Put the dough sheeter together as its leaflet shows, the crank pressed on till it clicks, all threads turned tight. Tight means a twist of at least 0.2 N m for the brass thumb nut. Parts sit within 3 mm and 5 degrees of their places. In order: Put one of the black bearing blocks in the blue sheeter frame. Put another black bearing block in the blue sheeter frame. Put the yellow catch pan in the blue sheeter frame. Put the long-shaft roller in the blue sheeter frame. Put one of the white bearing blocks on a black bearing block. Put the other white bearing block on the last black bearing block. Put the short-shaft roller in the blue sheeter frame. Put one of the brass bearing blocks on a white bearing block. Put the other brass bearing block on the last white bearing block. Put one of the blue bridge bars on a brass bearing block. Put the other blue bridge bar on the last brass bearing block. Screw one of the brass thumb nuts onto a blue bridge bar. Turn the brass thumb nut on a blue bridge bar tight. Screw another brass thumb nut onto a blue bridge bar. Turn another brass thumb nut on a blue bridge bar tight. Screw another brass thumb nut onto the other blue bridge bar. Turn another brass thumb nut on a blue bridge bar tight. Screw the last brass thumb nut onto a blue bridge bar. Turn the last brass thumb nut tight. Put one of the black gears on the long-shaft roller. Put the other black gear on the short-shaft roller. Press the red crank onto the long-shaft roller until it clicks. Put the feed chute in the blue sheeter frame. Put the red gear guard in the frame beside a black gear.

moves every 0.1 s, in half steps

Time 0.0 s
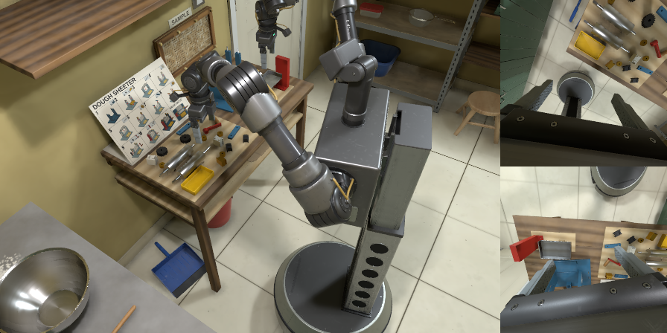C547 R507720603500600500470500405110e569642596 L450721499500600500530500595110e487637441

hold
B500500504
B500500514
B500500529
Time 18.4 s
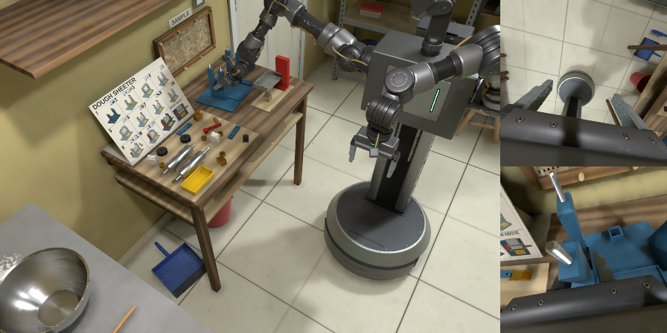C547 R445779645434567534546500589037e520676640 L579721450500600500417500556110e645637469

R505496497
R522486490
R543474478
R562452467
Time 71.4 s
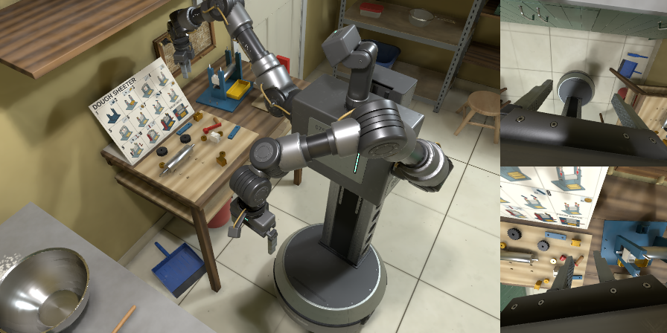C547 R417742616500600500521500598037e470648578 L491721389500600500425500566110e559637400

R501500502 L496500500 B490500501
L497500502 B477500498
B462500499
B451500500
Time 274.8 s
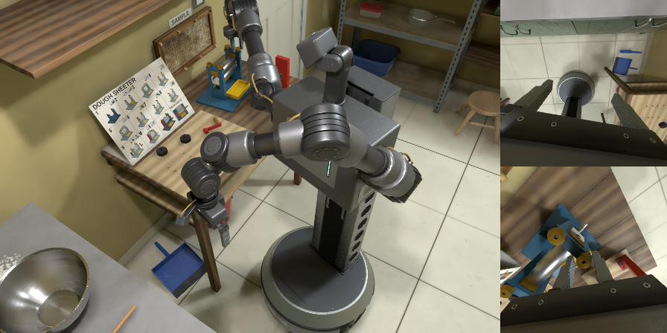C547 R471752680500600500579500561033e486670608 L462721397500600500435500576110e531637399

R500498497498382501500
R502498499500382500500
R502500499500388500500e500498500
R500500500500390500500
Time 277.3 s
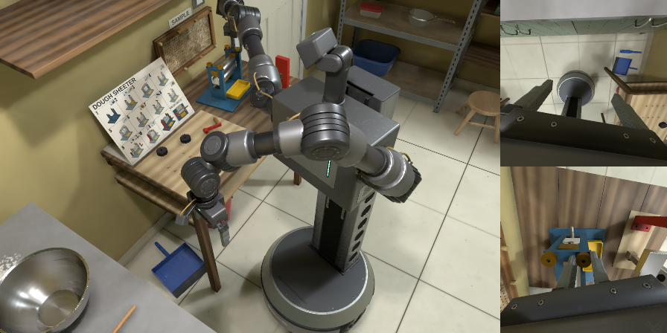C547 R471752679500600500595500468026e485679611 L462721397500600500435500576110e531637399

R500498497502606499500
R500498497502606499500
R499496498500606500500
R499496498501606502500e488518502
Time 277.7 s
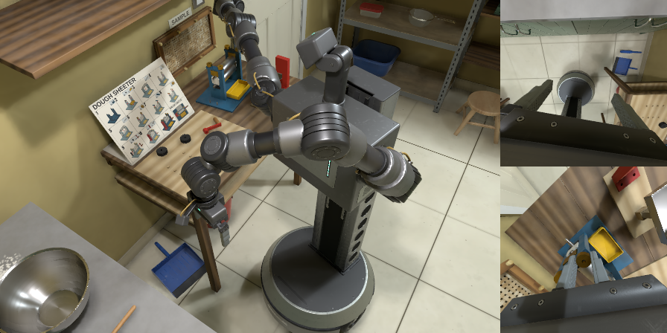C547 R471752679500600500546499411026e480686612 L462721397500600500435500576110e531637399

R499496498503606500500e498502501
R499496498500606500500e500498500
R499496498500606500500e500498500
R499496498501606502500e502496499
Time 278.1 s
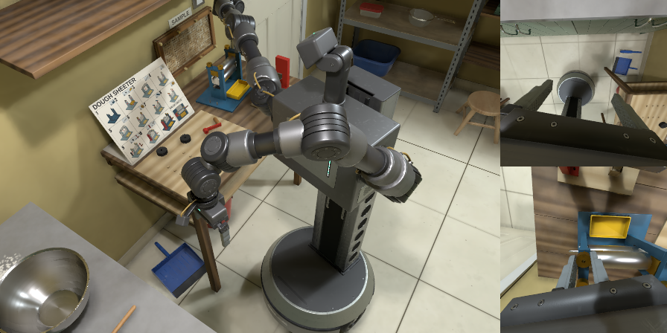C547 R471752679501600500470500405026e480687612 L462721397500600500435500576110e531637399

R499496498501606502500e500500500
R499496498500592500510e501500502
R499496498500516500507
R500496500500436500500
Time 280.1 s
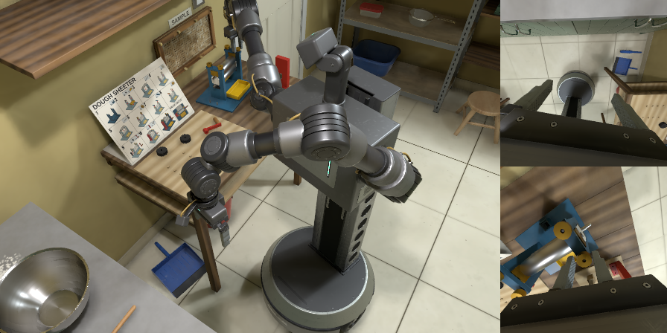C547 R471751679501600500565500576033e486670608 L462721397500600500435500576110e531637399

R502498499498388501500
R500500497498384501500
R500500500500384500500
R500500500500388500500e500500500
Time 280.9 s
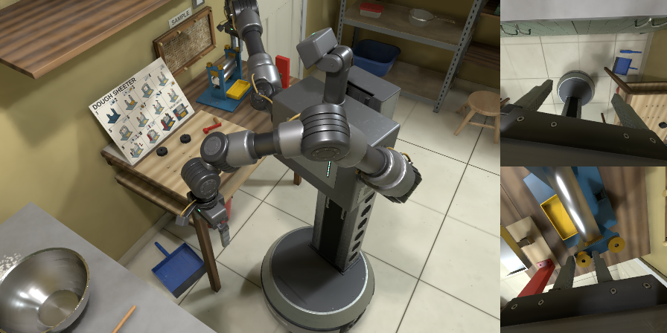C547 R471751679500600500420500560033e486670608 L462721397500600500435500576110e531637399

R500500500499386498500
R499500498500392500500
R502500499500432500500
hold
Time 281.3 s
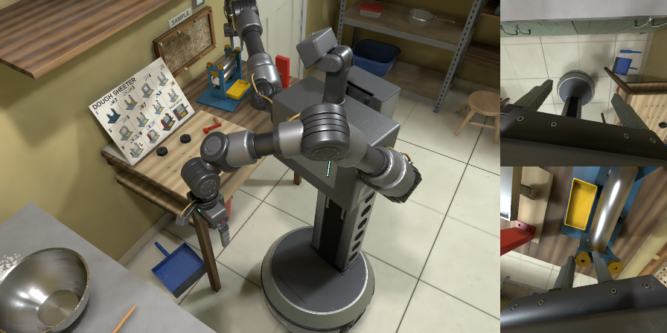C547 R471751679500600500400500494033e486670608 L462721397500600500435500576110e531637399

hold
hold
R500500500500544500483
R500500500500586500500
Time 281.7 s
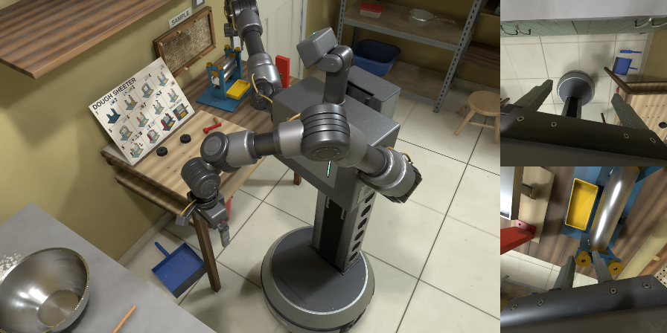C547 R471751679500600500400500504033e486670608 L462721397500600500435500576110e531637399

R500498500500606500500
R499498498500606500500
R499498498500606500500
R499498498502606499500
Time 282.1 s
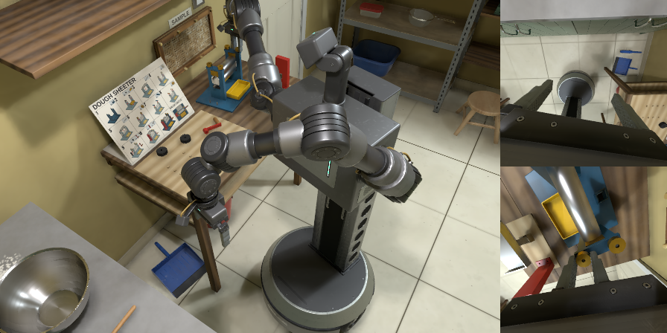C547 R471751679500600499431501572026e487670608 L462721397500600500435500576110e531637399

R500498500502608499500
R500498500501608502500
R499498498501608502500
R499498498501606502500
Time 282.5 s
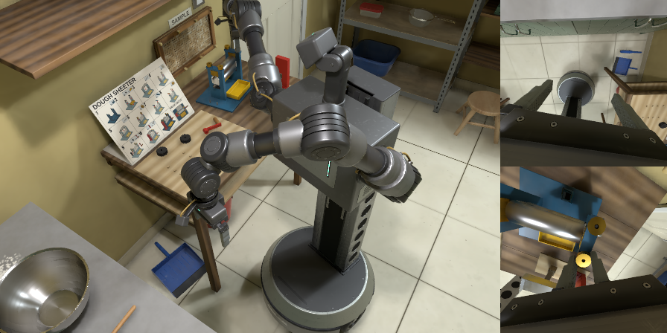C547 R471751679500600500502500600026e487672609 L462721397500600500435500576110e531637399

R499498498503606500500
R500500500502606499500
R500500500500606500500
R500500500502606499500
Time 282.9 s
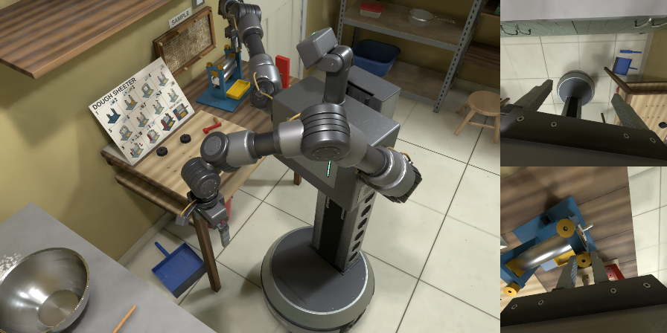C547 R471751679500600499571500570026e486676610 L462721397500600500435500576110e531637399

R499500498502608499500
R499500498503608500500
R499500498503604500500
R500500500500606500500
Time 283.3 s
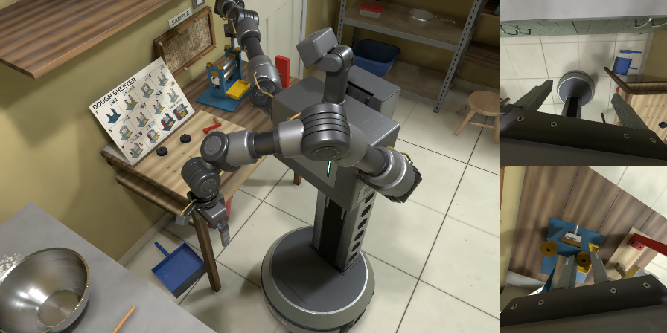C547 R471751679500600500600500500026e483682612 L462721397500600500435500576110e531637399

R499500498500608500500
R499500498500608500500e488518502
R499500498500604500500e500500500
R500500500500606500500e503498500
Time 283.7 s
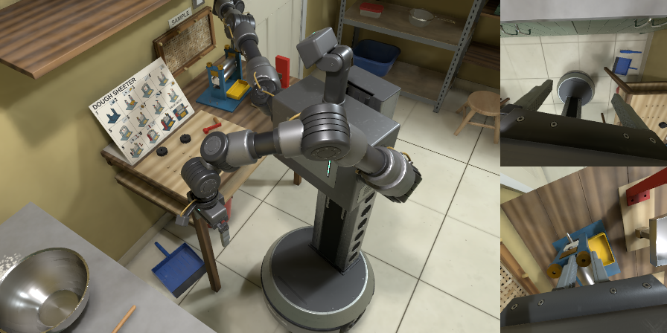C547 R471751679500600500571500429026e480686612 L462721397500600500435500576110e531637399

R500500500500606500500e497504500
R500500500502606499500e498502501
R499500498502606499500e500498500
R499500498501604502500e502498499
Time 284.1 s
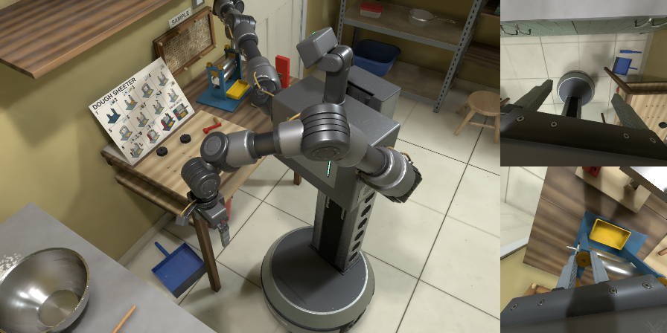C547 R471751679501600500500500400026e480686612 L462721397500600500435500576110e531637399

R500500497501580502500
R500500497500558500500e500500500
R500500497500546500500
R500500497500544500500e500500500
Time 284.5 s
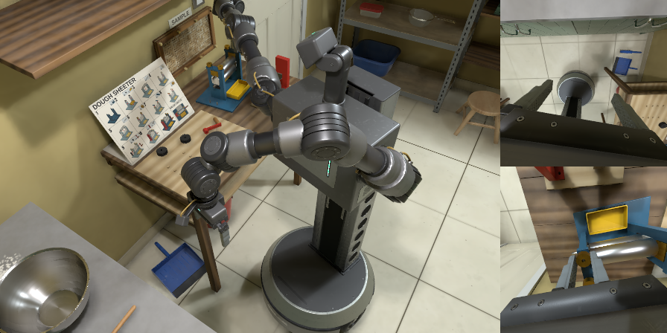C547 R471751679500600500454500411026e480687612 L462721397500600500435500576110e531637399

R500500497500542500500e502496499
R500500497500538500500
R500500497500526500500
hold
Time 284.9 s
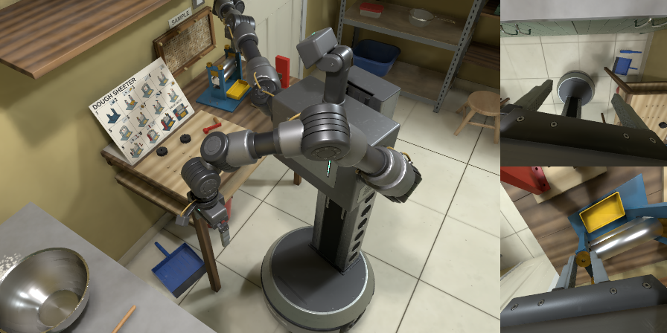C547 R471751680500600500432500427026e480687612 L462721397500600500435500576110e531637399

hold
hold
R500500497500516500500e502496499
R500500497500534500500
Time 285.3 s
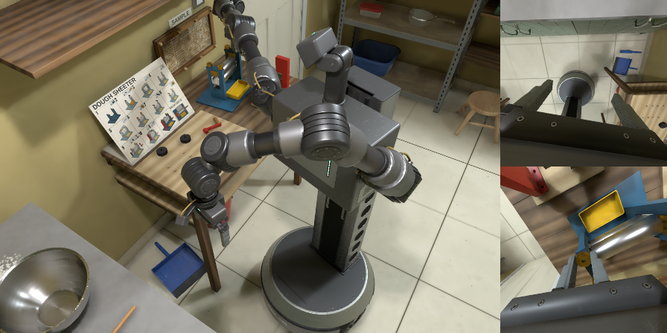C547 R471751680500600500428500431026e480687612 L462721397500600500435500576110e531637399

R500500497500542500500e499500498
R500500497500544500500e502496499
R500500497500544500500
R502498499500498500500
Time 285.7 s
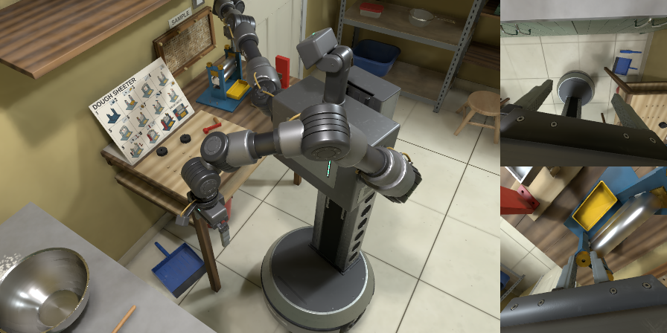C547 R471751679500600500410500456026e480687612 L462721397500600500435500576110e531637399

hold
R500498500
hold
hold
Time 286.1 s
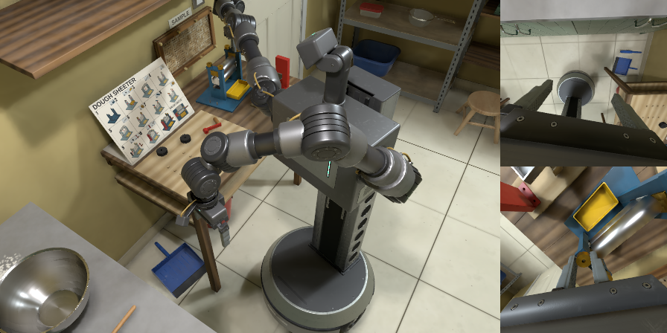C547 R471751679500600500414500448025e480686612 L462721397500600500435500576110e531637399

R500498500500512500500
R500498500500526500500
R500498500500532500500e498504501
R500498500500532500500
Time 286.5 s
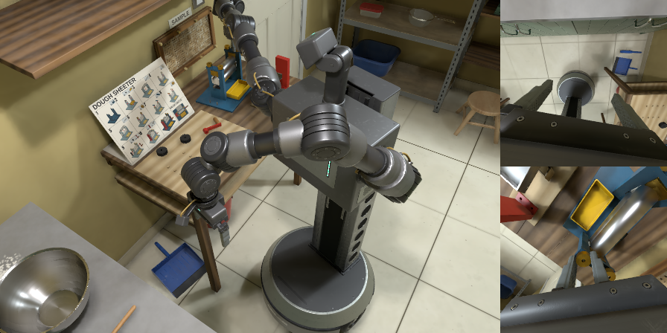C547 R471751680500600500407500463026e480687612 L462721397500600500435500576110e531637399

hold
R500498497501510502500
hold
R500498497500502500500
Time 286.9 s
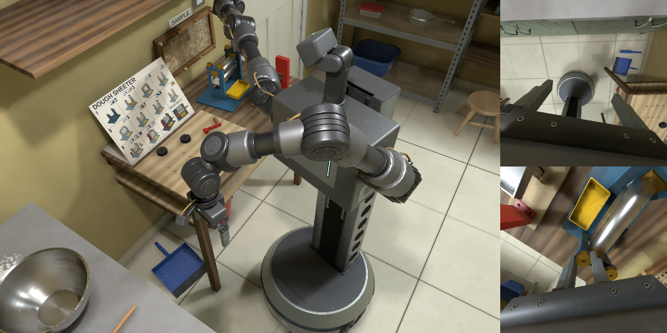C547 R471751680500600500405500469026e480687612 L462721397500600500435500576110e531637399

hold
hold
R502498499500516500500e504492499
R502498499500528500500
R500498500500524500500
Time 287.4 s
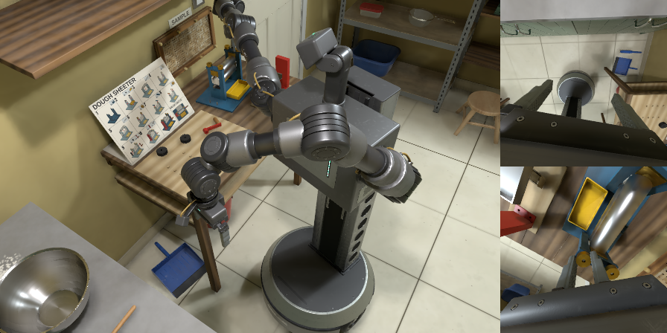C547 R471751679500600500402500478026e480687612 L462721397500600500435500576110e531637399

Re502494499
hold
hold
hold
hold
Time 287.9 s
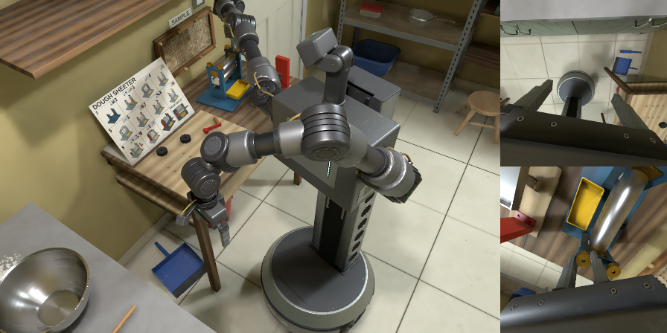C547 R471751679500600500401500483025e480686612 L462721397500600500435500576110e531637399

R500500500500514500500
R500500500500528500500
R500498500500522500500
hold
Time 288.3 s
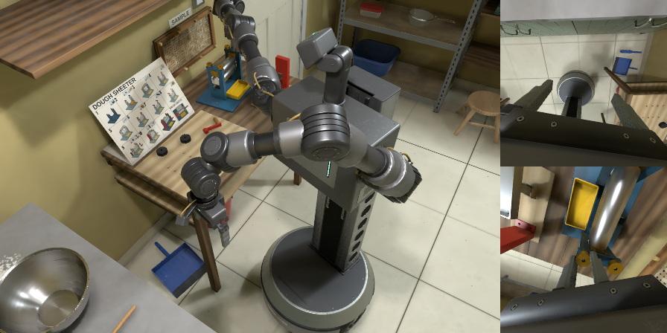C547 R471751680500600500400500496025e480687612 L462721397500600500435500576110e531637399

hold
R500500497
hold
R500500497500508500500
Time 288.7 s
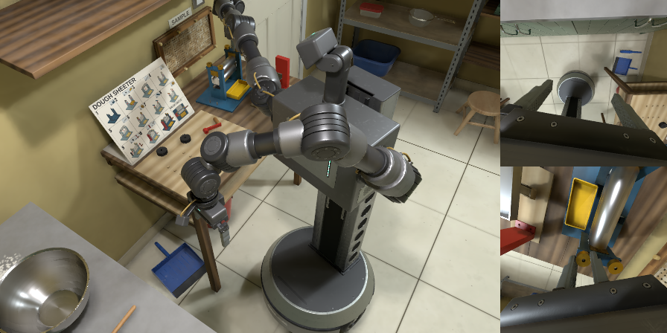C547 R471751680500600500400500497025e480687612 L462721397500600500435500576110e531637399

R500500497500524500500e502496499
R499500498500526500500
R500500500
hold
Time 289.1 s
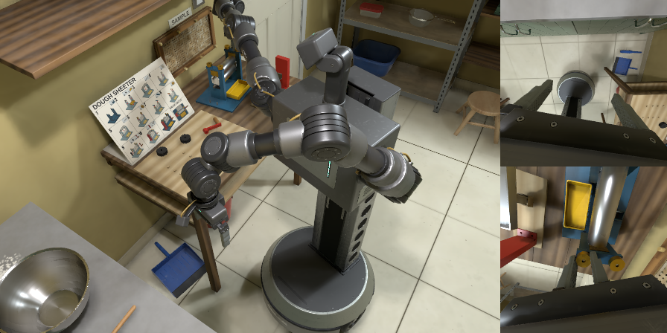C547 R471751679500600500400500509024e480687612 L462721397500600500435500576110e531637399

hold
R500500500500502500512
hold
hold
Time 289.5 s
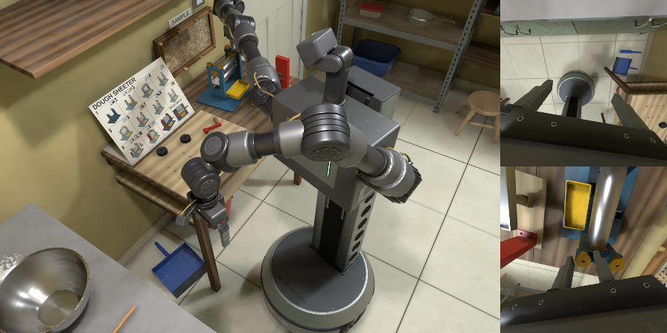C547 R471752679500600500400500510036e480687612 L462721397500600500435500576110e531637399

hold
R502484499
R502456499
R493442488498488501500
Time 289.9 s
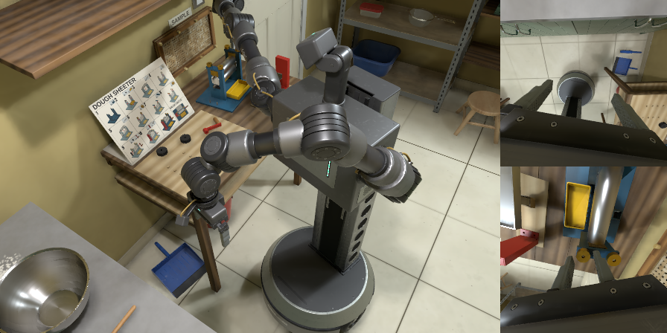C547 R471746679500600500400500509036e479685611 L462721397500600500435500576110e531637399

R480450464496464501500e502442483
R467468444494444499528e515426480
R462484436493434498500e526422478
R462494436493432498500e527432480
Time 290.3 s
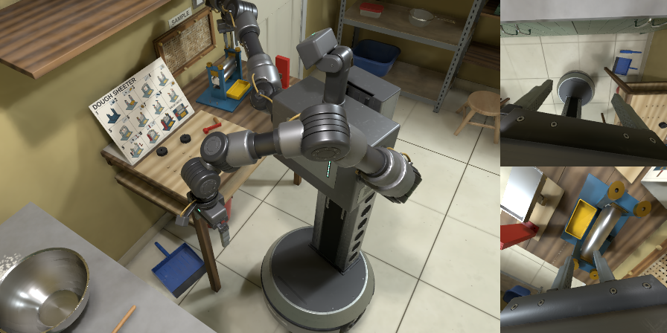C547 R464740668502600497405501469045e482671607 L462721397500600500435500576110e531637399

R462498436492432496500
R462500436492432496500
R463500437492432496500
R463500437493432495500
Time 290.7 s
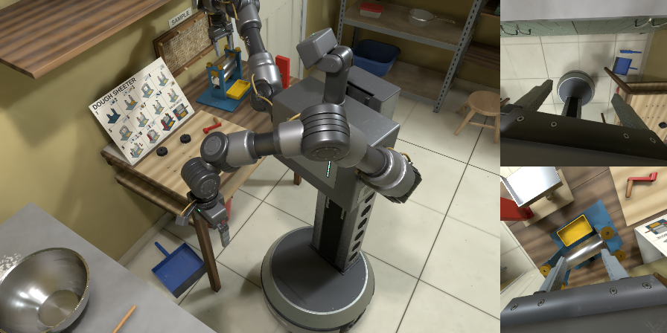C547 R456740655507600494432501427064e484661603 L462721397500600500435500576110e531637399

R464498439495432494500
R463500437495432494500
R463500437495432494500
R463504440498434494500
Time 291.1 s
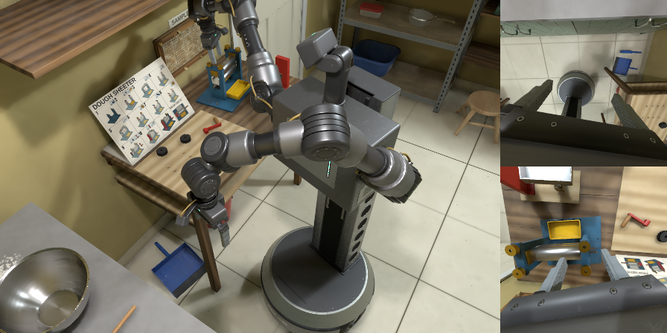C547 R448740642515599497476500403064e481654597 L462721397500600500435500576110e531637399

R464506441499434493500
R464506441499432493500
R461508441501432494500
R461512441502432493500e473474465
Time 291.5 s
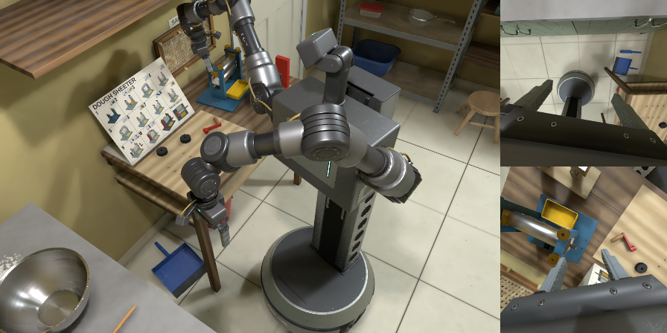C547 R440742629519598506525501403064e477648591 L462721397500600500435500576110e531637399

R461514441502432493500e469476463
R460516442503434495500e470480468
R460516442503434495500e473484471
R458518441505432493500
